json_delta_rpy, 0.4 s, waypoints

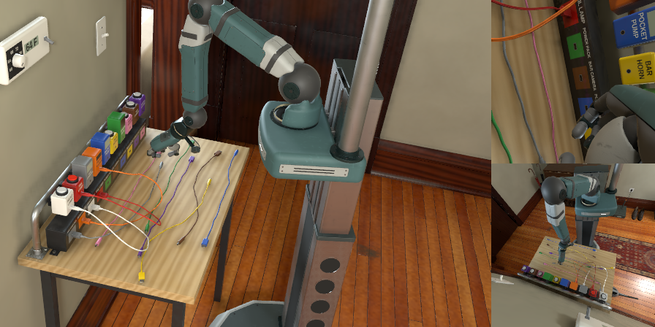R 446 -244 94, -9 -48 -87, 98 10 -15, 11, tips 18 29 107, 18 66 108, 6 44 74. Base. Camera 364 1462 1216, -10 -83 -55, -99 4 11

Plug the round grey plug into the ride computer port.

{"arm": {"position": {"x": -1.6, "y": -60.4, "z": -40.7}, "rotation": {"roll": 4.6, "pitch": -8.3, "yaw": -16.4}, "thumb": {"thumb_x": 0.0, "thumb_y": 0.1, "thumb_z": 0.0}, "index": {"index_x": -0.1, "index_y": 0.3, "index_z": 0.1}, "middle": {"middle_x": 0.0, "middle_y": 0.0, "middle_z": 0.1}}}
